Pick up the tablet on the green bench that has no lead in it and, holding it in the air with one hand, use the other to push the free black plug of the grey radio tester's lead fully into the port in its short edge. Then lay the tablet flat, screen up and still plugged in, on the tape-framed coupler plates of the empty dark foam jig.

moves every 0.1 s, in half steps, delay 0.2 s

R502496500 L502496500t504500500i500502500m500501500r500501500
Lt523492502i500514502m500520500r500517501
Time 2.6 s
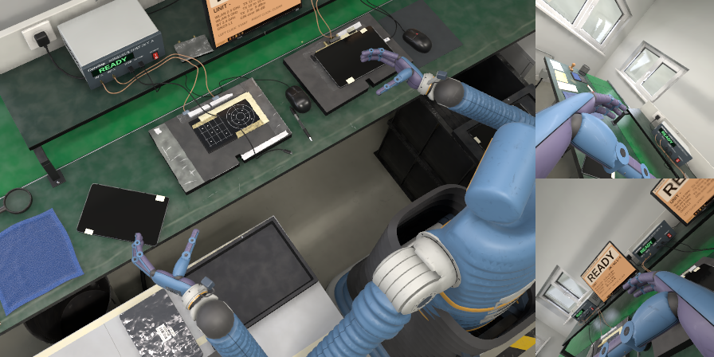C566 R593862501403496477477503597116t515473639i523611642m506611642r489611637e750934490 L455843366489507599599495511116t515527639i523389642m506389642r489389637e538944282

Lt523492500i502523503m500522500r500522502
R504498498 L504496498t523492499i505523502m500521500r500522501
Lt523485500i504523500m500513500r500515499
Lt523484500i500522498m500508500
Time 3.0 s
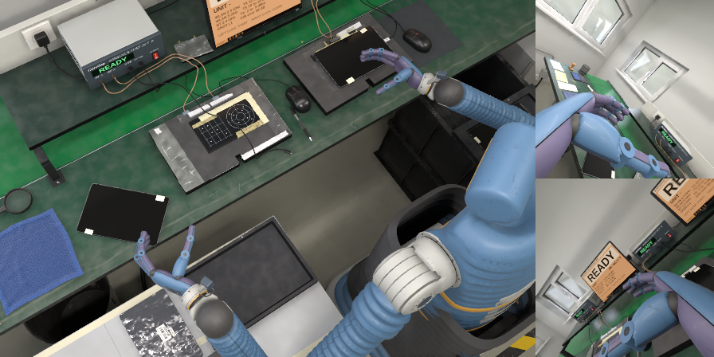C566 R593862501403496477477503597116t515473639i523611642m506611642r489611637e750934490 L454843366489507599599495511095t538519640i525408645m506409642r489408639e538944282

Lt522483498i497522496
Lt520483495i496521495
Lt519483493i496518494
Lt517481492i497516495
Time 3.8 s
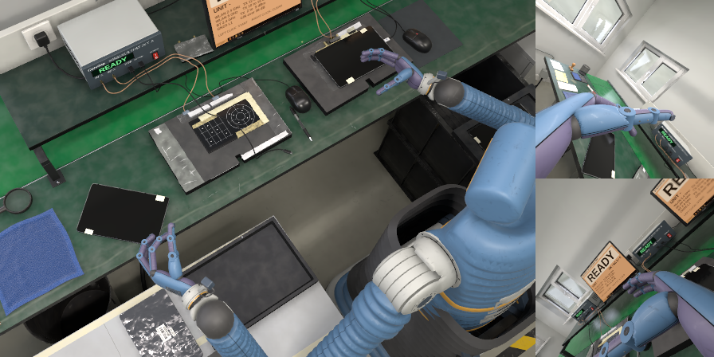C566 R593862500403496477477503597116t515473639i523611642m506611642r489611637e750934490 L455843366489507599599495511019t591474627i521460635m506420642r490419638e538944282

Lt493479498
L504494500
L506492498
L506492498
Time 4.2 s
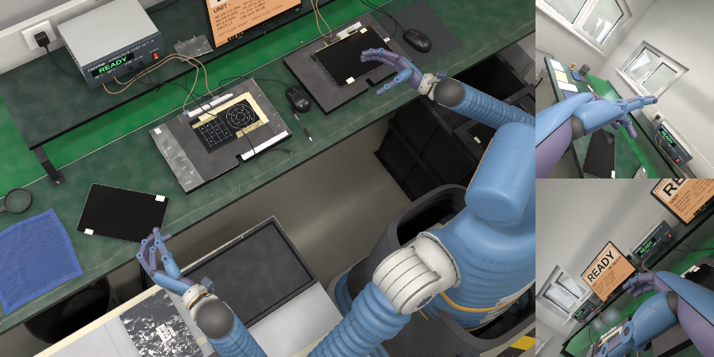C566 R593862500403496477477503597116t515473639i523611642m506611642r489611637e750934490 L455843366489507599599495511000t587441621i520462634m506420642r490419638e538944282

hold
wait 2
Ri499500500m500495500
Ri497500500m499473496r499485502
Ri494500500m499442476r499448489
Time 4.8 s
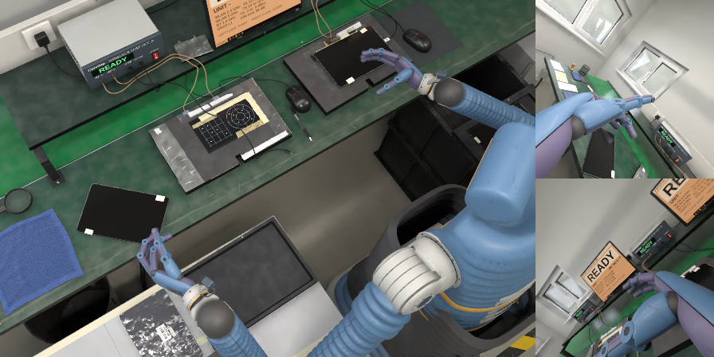C566 R593862500403496477477503597116t515473639i523611642m506611642r489611637e750934490 L455843366489507599599495511000t586438621i520462634m506420642r490419638e538944282

Ri494500500m500437454r501425455
Rm501459453r503445437
Ri498500500m502485467r502479451
Rm501496485
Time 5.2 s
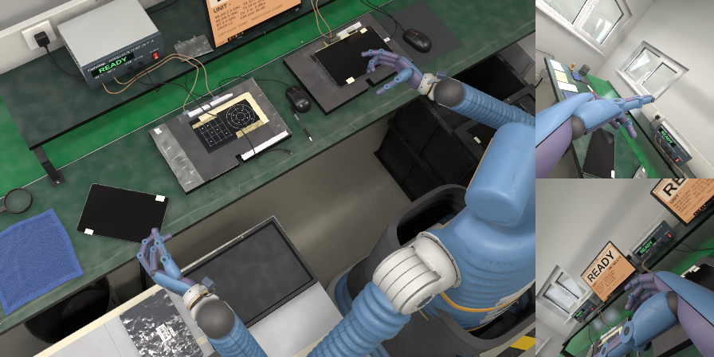C566 R593862500403496477477503597092t515473639i517611642m505550615r489552621e750934490 L455843366489507599599495511000t585438621i520462634m506420642r490419638e538944282

Rm500499493r500500494
hold
Le505490478
Le512478453
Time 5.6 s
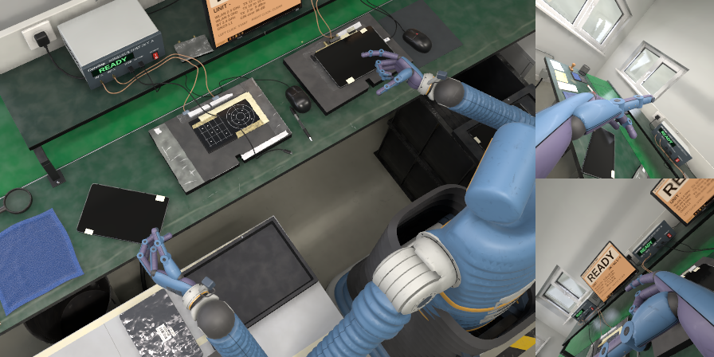C566 R593862500403496477477503597085t515473639i515611642m506534582r491531572e750934490 L455843366489507599599495511000t585438621i520462634m506420642r490419638e538944282

Le515468439
Le517464437
R502498500 Le515462439
Le515462441
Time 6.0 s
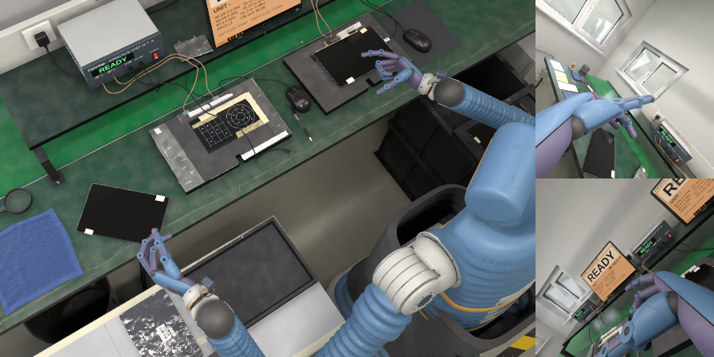C566 R593861500403496477477503597085t515473639i515611642m506534581r491531571e750934490 L455843366489507599599495511000t585438621i520462634m506420642r490419638e540940274

Le515460443
Le515458447
Le514458449
Le514456449
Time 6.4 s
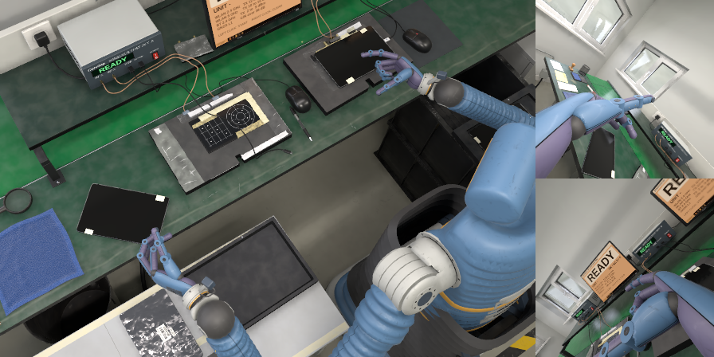C566 R593862501403496477477503597085t515473639i515611642m506534581r491531571e750934490 L455843366489507599599495511000t585438621i520462634m506420642r490419638e543931261

Le512454451
Le512452453
Le512452455
Le510456462
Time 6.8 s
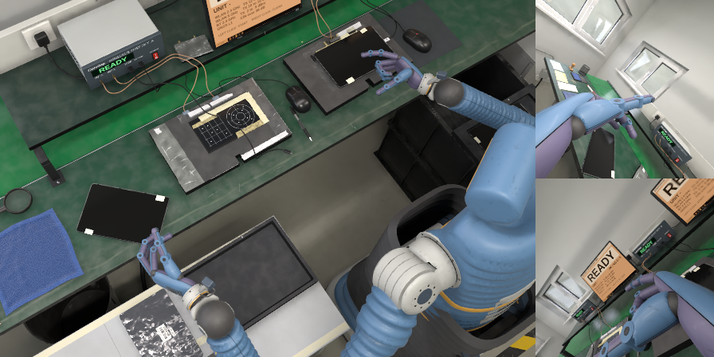C566 R593862501403496477477503597085t515473639i515611642m506534581r491531571e750934490 L455843366489507599599495511000t585438621i520462634m506420642r490419638e546921250

hold
hold
hold
L499514516490500508500
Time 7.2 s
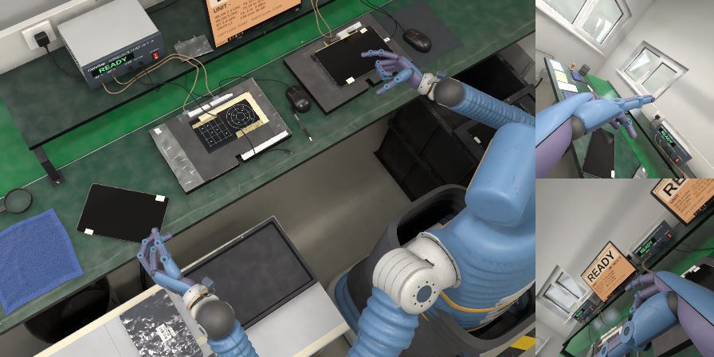C566 R593862501403496477477503597085t515473639i515611642m506534581r491531571e750934490 L455843366489507599599495511000t585438621i520462634m506420642r490419638e548913242

L496538536479498515500e490486496
L493566556471498521500e484484499
L493584566465498522500e478490505
L491596572463498524500e471496513
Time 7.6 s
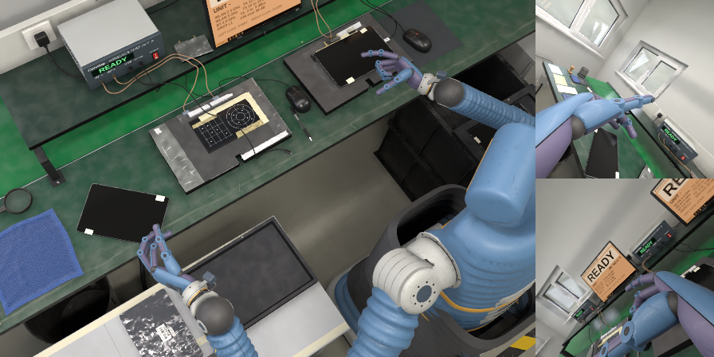C566 R593862500403496477477503597085t515473639i515611642m506534581r491531571e750934490 L454847370488514598599501512000t585438621i520462634m506420642r490419638e547912242

L488596574463498526500e465500518
L488594576461498526500e457500526
L488594578461496526500e452504532
L490592580463496526500e446502539
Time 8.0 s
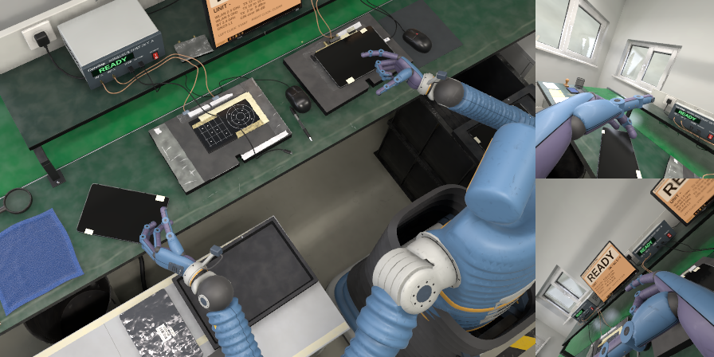C566 R593862501403496477477503597085t515473639i515611642m506534581r491531571e750934490 L451869385482536592597522510000t585438621i520462634m506420642r490419638e541910244

L490594580463498524500
L490594580461498524500
L490592578461498526500e439500551
L493582566463496526500e442492549
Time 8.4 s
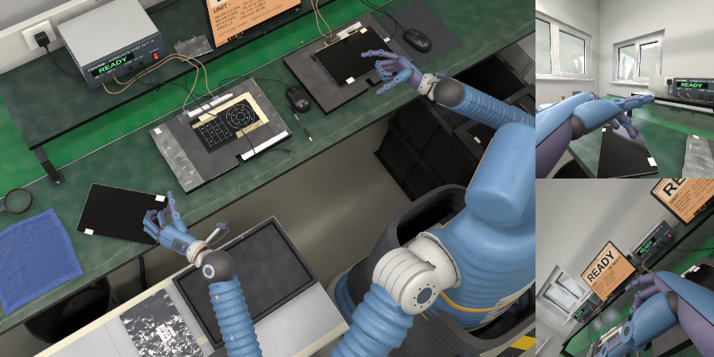C566 R593862501403496477477503597085t515473639i515611642m506534581r491531571e750934490 L448891401472556578591542503000t585438621i520462634m506420642r490419638e529911253

L498568552463498524500
L500552534469498521500
L501538520475498517500
L504520508486500509500
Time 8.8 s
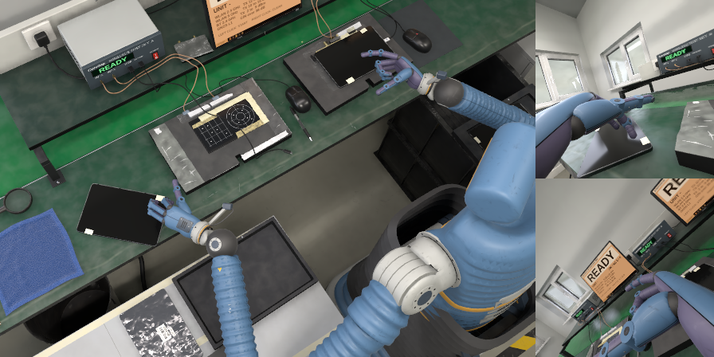C566 R593862501403496477477503597085t515473639i515611642m506534581r491531571e750934490 L445911415458569559581557490000t585438621i520462634m506420642r490419638e517910263

hold
hold
hold
L502496500
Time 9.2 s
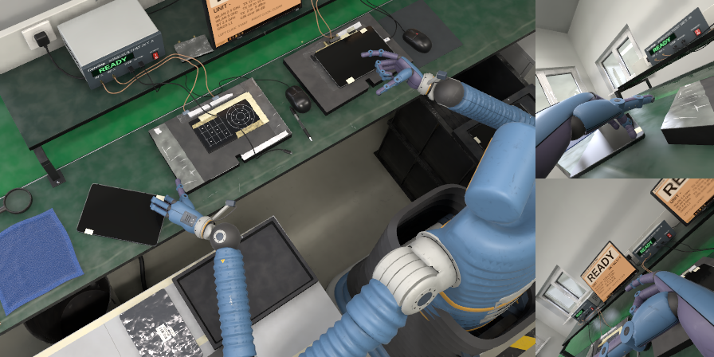C566 R593862501403496477477503597085t515473639i515611642m506534581r491531571e750934490 L445917417452572550577562484000t585438621i520462634m506420642r490419638e514909266

L502500502
L502504502e498502504
L502506502e500504502
L502508500e502506504
L502508500e504508504
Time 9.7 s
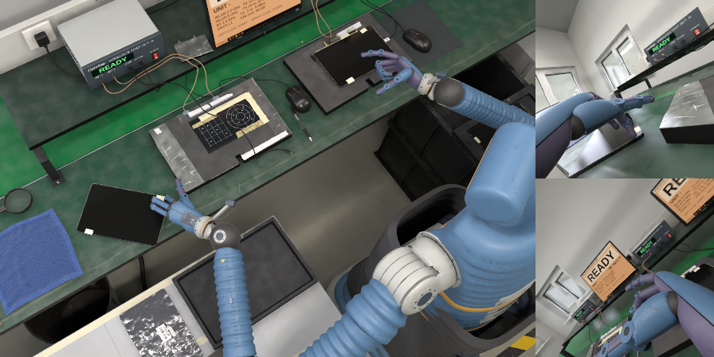C566 R593862501403496477477503597085t515473639i515611642m506534581r491531571e750934490 L445918417452572551577562484000t585438621i520462634m506420642r490419638e514909266

L502508500e504508502
L502506500
L502506498
L502506498
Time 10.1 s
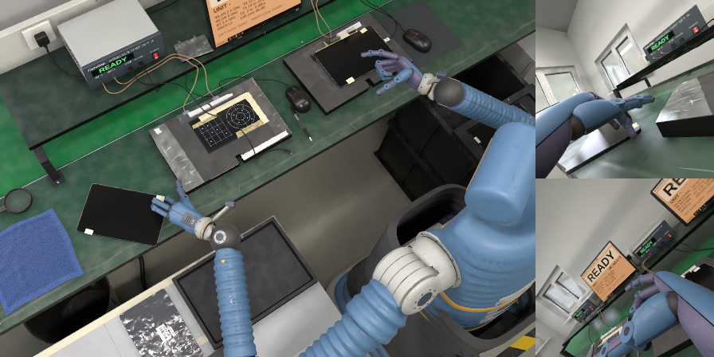C566 R593862501403496477477503597085t515473639i515611642m506534581r491531571e750934490 L445920417453572551577562484000t585438621i520462634m506420642r490419638e514910266

L502510498
L500496500i500501501
L500494500i500503501
Li500504500
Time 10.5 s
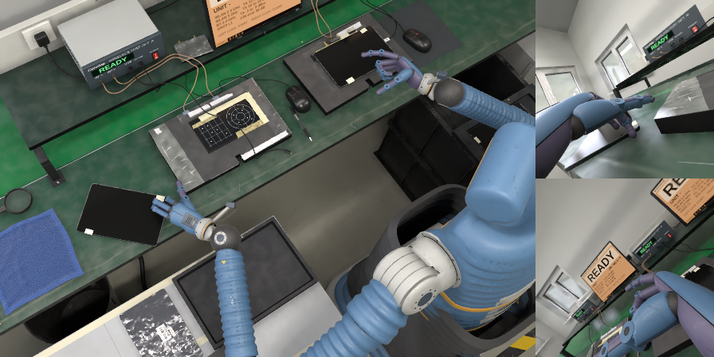C566 R593862500403496477477503597085t515473639i515611642m506534581r491531571e750934490 L445921417452572551576562484000t585438621i521460634m506420642r490419638e515912266

hold
Li500501499
Li499500498
L500498500i499499497
L494500502i499499497
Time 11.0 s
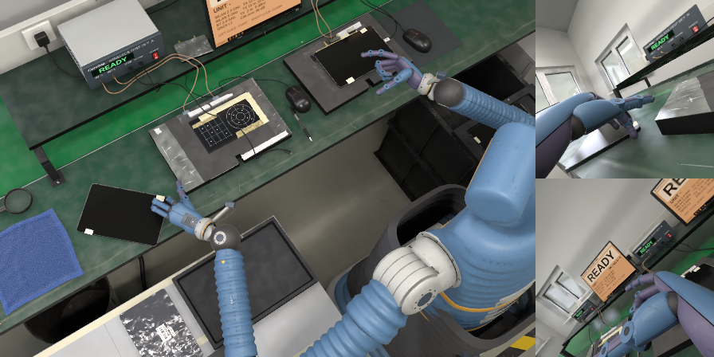C566 R593862500403496477477503597085t515473639i515611642m506534581r491531571e750934490 L445921417453572551577562484000t585438621i521462635m506420642r490419638e515911266

L488500503500498502500i499499498
L484500509i500498501
L481502517i501499504e483500519
L477502525500502500500i501501504
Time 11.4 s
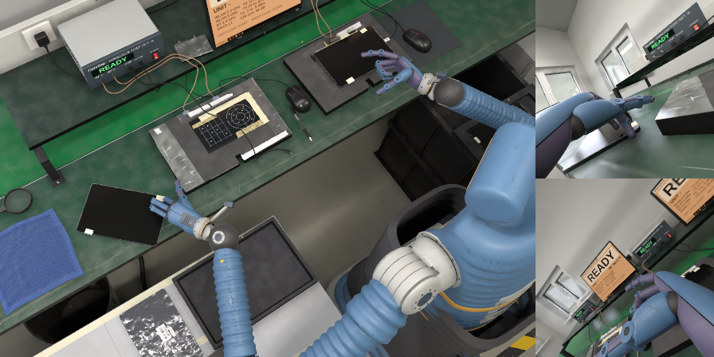C566 R593862501403496477477503597085t515473639i515611642m506534581r491531571e750934490 L443922418452572550577562484000t585438621i520461631m506420642r490419638e515912267

L471502531
L468504535500502502500i502496506
L466508534500502502500i504489509e480508535
L466508532i505482511e480506535
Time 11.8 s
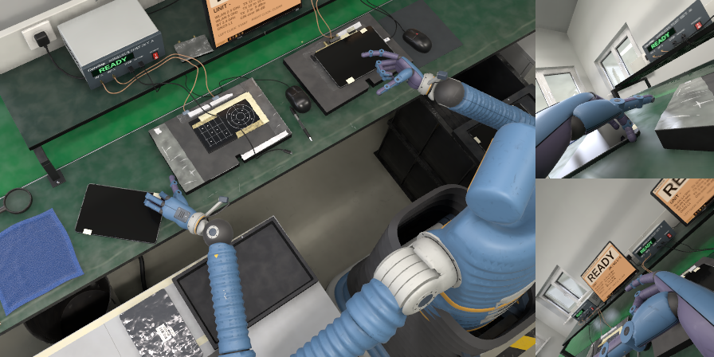C566 R593862500403496477477503597085t515473639i515611642m506534581r491531571e750934490 L439921422452572551576563484000t585438621i519469628m506420642r490419638e511911272

L467508528i504482511e484510533
L473504523502502502500i501480509e489512527
L481502513i499486508
L490498506i498495503
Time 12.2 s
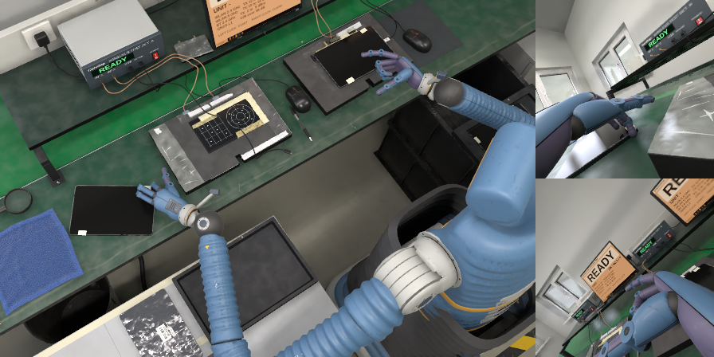C566 R593862501403496477477503597085t515473639i515611642m506534581r491531571e750934490 L432922429452571551576563483000t585438621i522459635m506420642r490419638e506912279

Li498508497
Li498518490
Li499519489
L504498498i499518489
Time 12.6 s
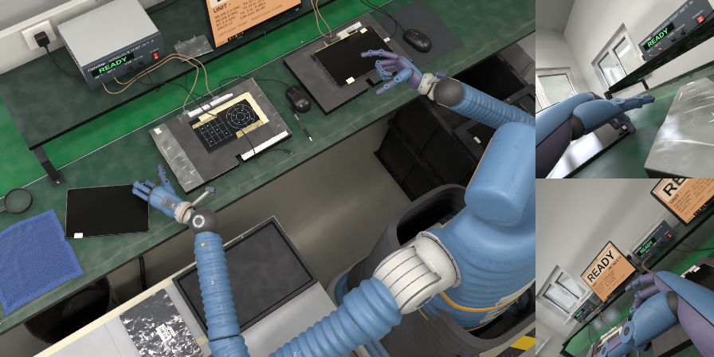C566 R593862501403496477477503597085t515473639i515611642m506534581r491531571e750934490 L429922431452571552575564483000t585438621i520450640m506420642r490419638e505912281

L508494500i495517488
L504482502i495515488
L490468502i498510492
L466456502500498500500i501496504
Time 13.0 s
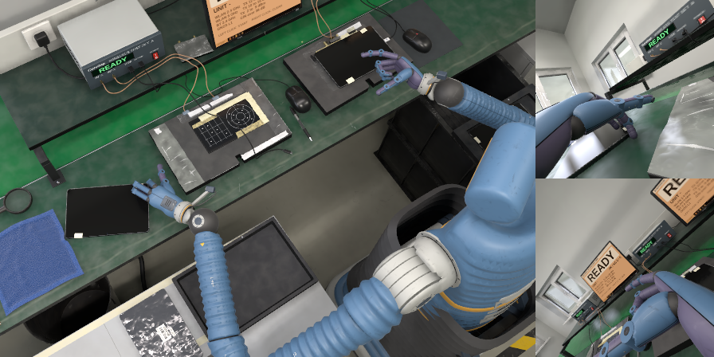C566 R593862500403496477477503597085t515473639i515611642m506534581r491531571e750934490 L429921431452570552575564483000t585438621i520465631m506420642r490419638e505912281

L434458509i502488510e467470526
L407468512500496502500i501488509e464476536
L393480509502494504500e470490545
L392494505502494504500
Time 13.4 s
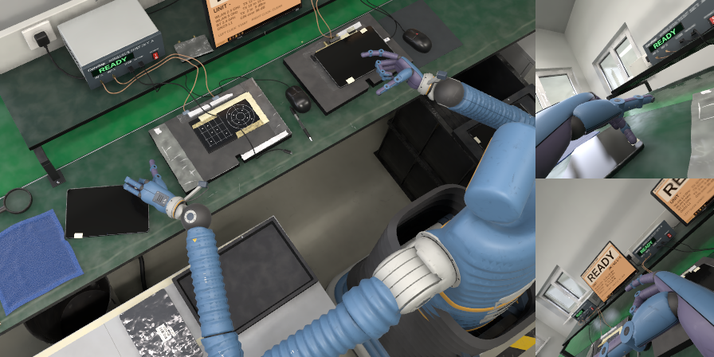C566 R593862500403496477477503597085t515473639i515611642m506534581r491531571e750934490 L422915432452571551575564483000t585438621i519469629m506420642r490419638e500907283

L392496499502494504500
L392498495502492504500i501499500e482508551
L392500495502492504500
L398500495502492504500
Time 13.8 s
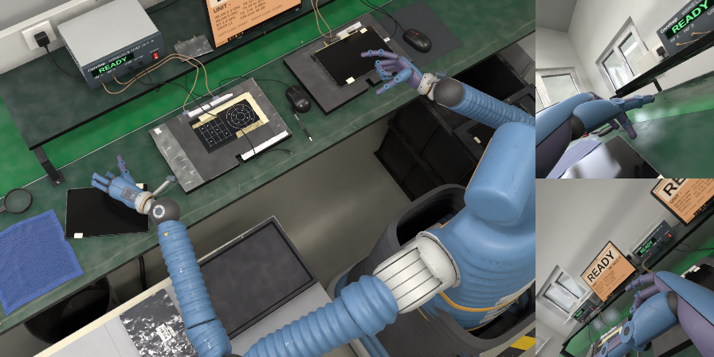C566 R593862501403496477477503597085t515473639i515611642m506534581r491531571e750934490 L398913433448569550575565487000t585438621i520462634m506420642r490419638e495906292

L412504494502494502500
L432508495502494502500
L454512496502494504500
L474512497500494504500
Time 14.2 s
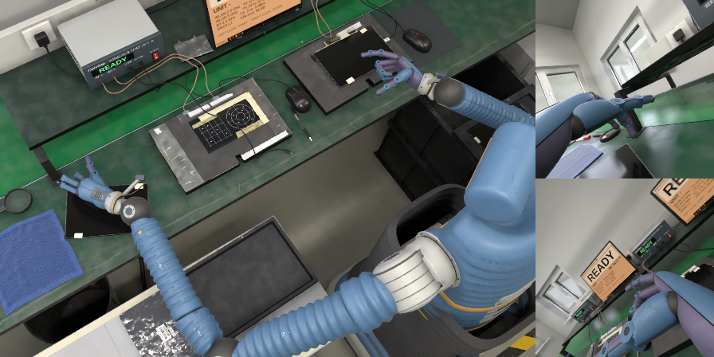C566 R593862501403496477477503597085t515473639i515611642m506534581r491531571e750934490 L375914432445568548574567491000t585438621i521461634m506420642r490419638e491907303

L490504498
L500496500
hold
hold
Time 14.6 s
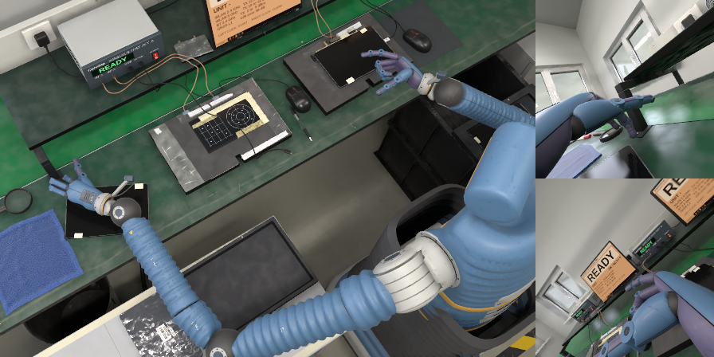C566 R593862501403496477477503597085t515473639i515611642m506534581r491531571e750934490 L368917432442567546573568494000t585438621i521461634m506420642r490419638e491910309

L504506502e500502504
L504518504500502500500e504508506
L504520502
L504516498
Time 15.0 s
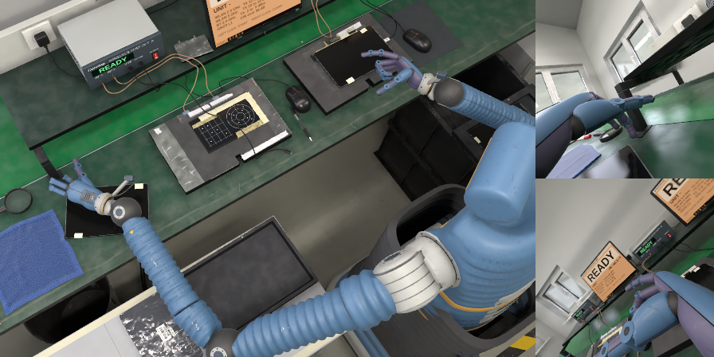C566 R593862501403496477477503597085t515473639i515611642m506534581r491531571e750934490 L368917432442567546573568494000t585438621i521461634m506420642r490419638e491910309

L504508494
L503500486500498500500
L501500478i499502500
L499500470500496500500i499504499
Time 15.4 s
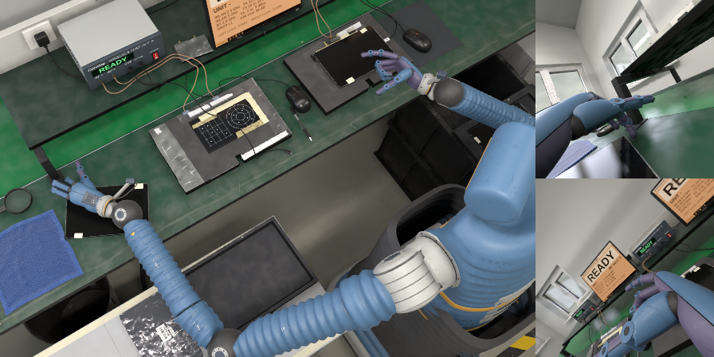C566 R593862501403496477477503597085t515473639i515611642m506534581r491531571e750934490 L369921432442567547573568494000t585438621i521460634m506420642r490419638e492912309

L498500460500494500500i498506497
L496500454500494500500i498509494
L496500450500494500500i498512492e506490468
L498500450498494500500i498513490e506488466
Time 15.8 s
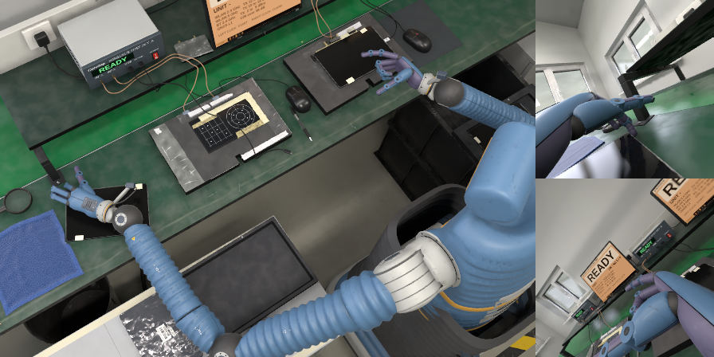C566 R593862501403496477477503597085t515473639i515611642m506534581r491531571e750934490 L368921426441567545573568496000t585438621i521458636m506420642r490419638e494913305

L500500448498494498500i498514490
L504504448i500511492
L506502448500496500500i498508496
L508502450498494500500i499505499
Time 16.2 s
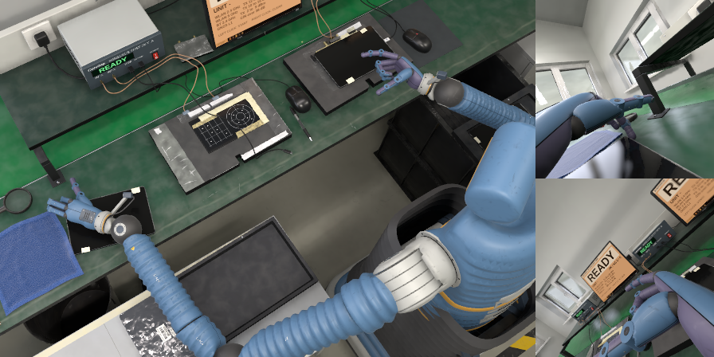C566 R593862500403496477477503597085t515473639i515611642m506534581r491531571e750934490 L367921416439567543574568499000t585438621i519464631m506420642r490419638e495910298

L512504451498494498500i500501502
L512502449498494498500i499499502e514494463
L514502451500494500500i499499500e516494463
L516500451500494500500i498502496e518496465
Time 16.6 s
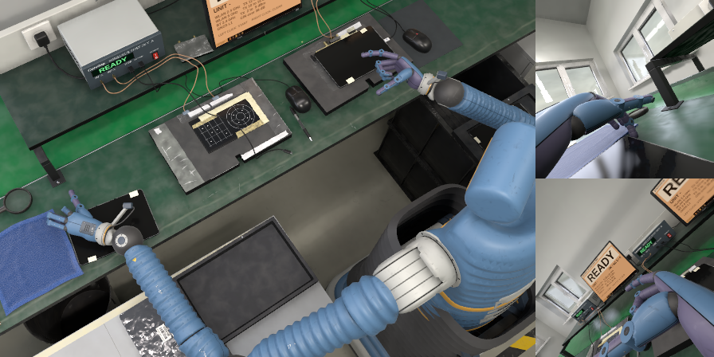C566 R593862501403496477477503597085t515473639i515611642m506534581r491531571e750934490 L369921406438567541574567501000t585438621i522462635m506420642r490419638e498909290

L518498453i497505495
L522498453498496500500i497509493
L524498455498496500500i498513491
L526498457498496498500i498516489e520498467
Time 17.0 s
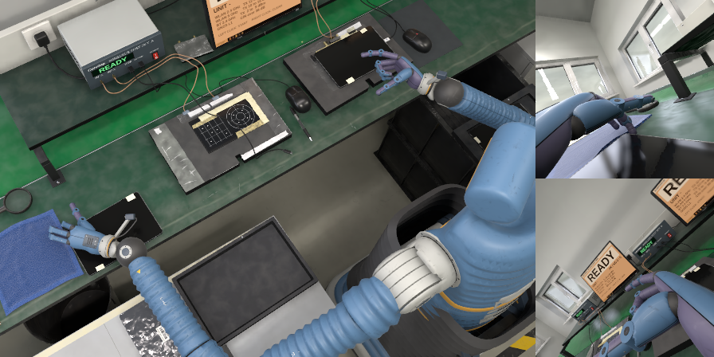C566 R593862500403496477477503597085t515473639i515611642m506534581r491531571e750934490 L371922396437567539574567504000t585438621i521457636m506420642r490419638e501908282

L522498465500496498500i497516490e515498473
L519500477e513502483
L513502487i497510495
Li498508497
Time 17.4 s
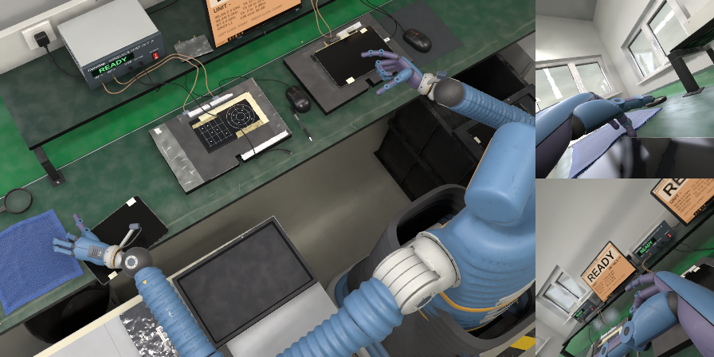C566 R593862501403496477477503597085t515473639i515611642m506534581r491531571e750934490 L376921388436568537574567506000t585438621i520464631m506420642r490419638e506907275

Li498505499
Li499502500
Li500500499
L502506490498498500500i502498499
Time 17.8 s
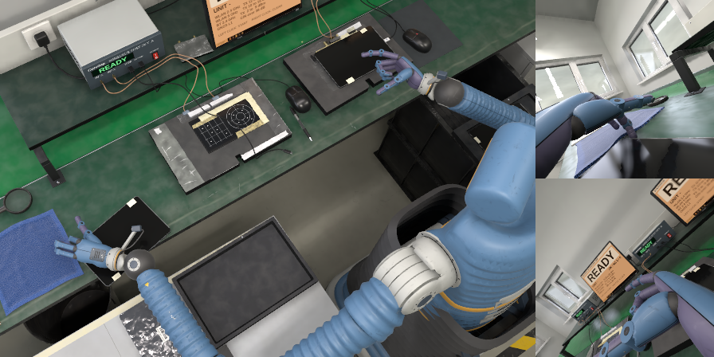C566 R593862501403496477477503597085t515473639i515611642m506534581r491531571e750934490 L377921386436568537574567506000t585438621i519464634m506420642r490419638e507907273

L507504480i502496500
L511502471500496500500i502497500
L516498465500496498500i502500500
L518494461500496498500i499506498e519500477
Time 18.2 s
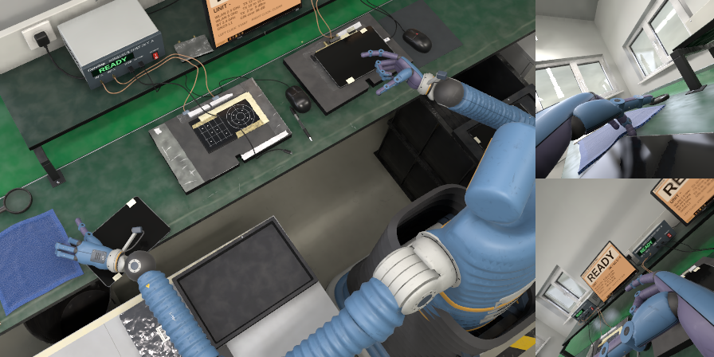C566 R593862501403496477477503597085t515473639i515611642m506534581r491531571e750934490 L377921384436568536574567506000t585438621i521459634m506420642r490419638e508908272

L522494463500496500500i496512496e521502475
L524496463500496500500i495513495e523506477
L522498465500496500500i496515492e525508479
L519500471498496500500i498517489
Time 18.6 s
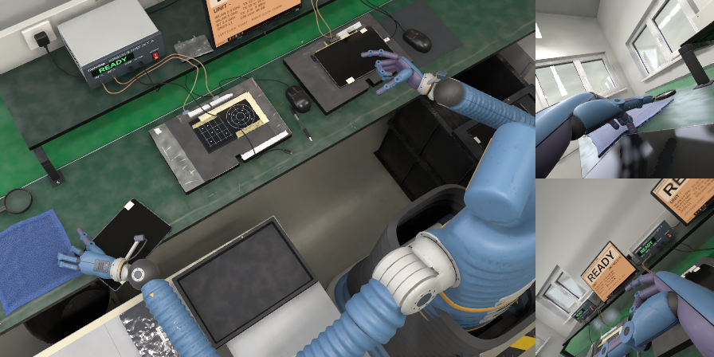C566 R593861500403496477477503597085t515473639i515611642m506534581r491531571e750934490 L381922377436569534575566509000t585438621i522458636m506420642r490419638e512908267

L515504477
L511504486500498498500i498511491
Li499507493
Li499505494
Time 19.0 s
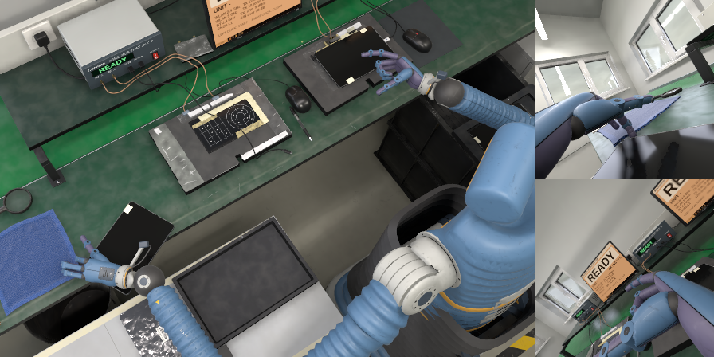C566 R593862501403496477477503597085t515473639i515611642m506534581r491531571e750934490 L384921371435568532574566510000t585438621i520464634m506420642r490419638e517909263

Li499503496
L502500500t490510509i504480509m500518500r500515500
L498492502t461530522i504464512m500515500
L492482506498502502500t434545521i503462510m500506500r500507499
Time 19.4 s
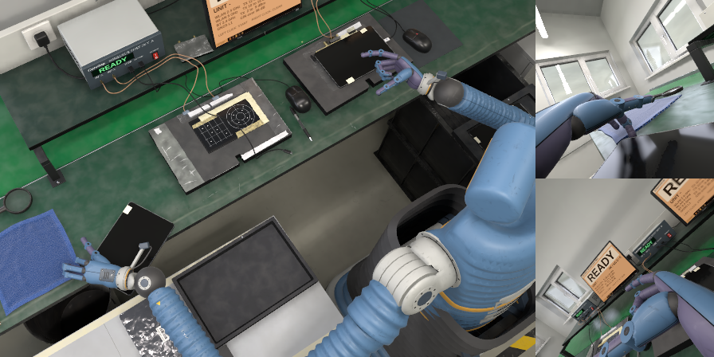C566 R593862500403496477477503597085t515473639i515611642m506534581r491531571e750934490 L384921370435569532575565511000t585438621i520463632m506420642r490419638e517910263

L492472506491508512500t446537511i500482502m500494500r500496500
L498470504483516519500t468528501i499495499m500491500r500491500e498486490
L498472500475524527500t482527497i499499499m500493500r500492500e505484482
L500462502470530535500t485526495e507486480
